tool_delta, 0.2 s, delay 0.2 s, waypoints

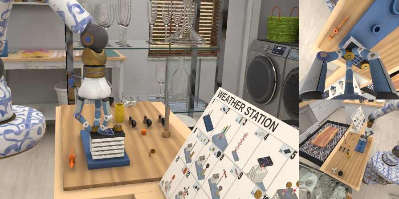R -146 335 896, -1 100 0, 90 0 44, 20, tips 0 -17 146, 16 7 147, -16 9 147. Base. Camera 1336, 1 27 96, 100 -3 0

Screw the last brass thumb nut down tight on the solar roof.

R498500499499501611486t500511494i482494491m516489491 B500500500
